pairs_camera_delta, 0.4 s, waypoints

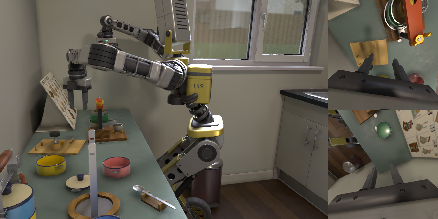R -323 -285 1573, -3 97 25, -100 -3 1, 36. L -370 -15 1190, -2 97 25, 95 10 -29, 53. Base. Camera 465, 3 -97 -25

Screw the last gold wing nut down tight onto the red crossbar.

R: position x=+0 y=+0 z=+0 | L: position x=-56 y=+51 z=-24 rotation rx=+0.8 ry=-25.4 rz=-6.2 | base forward=+0 left=+0 turn_left=+0.0
